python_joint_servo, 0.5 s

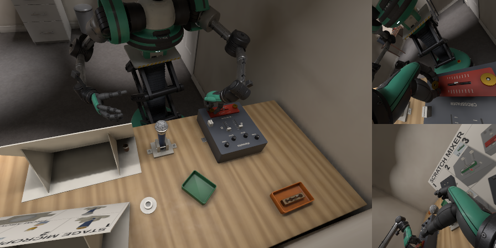R joints -37 26 32 128 142 -32 -3, 393 -299 212, 45 88 16, 89 -46 0, 96, tips 15 -12 123, 21 106 124, 4 106 125, -13 107 122, -28 104 102. L joints 85 20 -80 62 107 -109 -121, 493 86 101, 0 -1 -100, 98 22 0, 19, tips 16 -30 124, 24 -64 125, 6 -64 126, -10 -43 56, -22 -41 51. Torso joints 218. Base. Camera 978 -385 744, -54 37 -76, 48 87 8
right.servo_j([-0.645, 0.457, 0.564, 2.227, 2.471, -0.559, -0.060])
right.gripper.move(0.096)
right.move_thumb(0.015, -0.012, 0.123)
right.move_index(0.021, 0.106, 0.124)
right.move_middle(0.004, 0.106, 0.125)
right.move_ring(-0.013, 0.107, 0.122)
right.move_little(-0.028, 0.104, 0.102)
left.servo_j([1.486, 0.344, -1.394, 1.084, 1.873, -1.902, -2.113])
left.gripper.move(0.019)
left.move_thumb(0.016, -0.030, 0.124)
left.move_index(0.024, -0.064, 0.125)
left.move_middle(0.006, -0.064, 0.126)
left.move_ring(-0.010, -0.043, 0.056)
left.move_little(-0.022, -0.041, 0.051)
torso.move(0.218)
base.move(0.000, 0.000, 0.000)

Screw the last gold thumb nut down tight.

right.servo_j([-0.645, 0.456, 0.561, 2.226, 2.469, -0.560, -0.063])
left.servo_j([1.435, 0.489, -1.340, 1.229, 1.936, -1.682, -1.741])
left.gripper.move(0.033)
left.move_thumb(0.015, -0.023, 0.124)
left.move_index(0.024, -0.070, 0.125)
left.move_middle(0.006, -0.072, 0.125)
left.move_ring(-0.010, -0.041, 0.062)
left.move_little(-0.022, -0.040, 0.054)
torso.move(0.220)
